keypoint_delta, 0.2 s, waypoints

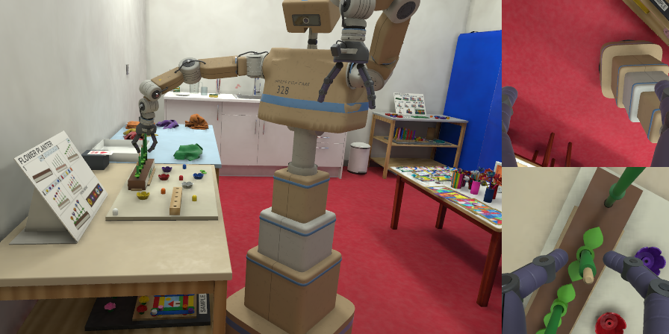R -480 432 1733, -18 94 29, 85 0 53, 33, tips 0 -25 146, 0 25 147. L 255 87 1006, 0 100 0, -74 0 67, 126, tips 0 75 146, 0 -74 147. Base. Camera 562, 1 27 96, 100 -5 0

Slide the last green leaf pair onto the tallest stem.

R508462497490500494509500506t500495500i500506500 L500500500 B500500500
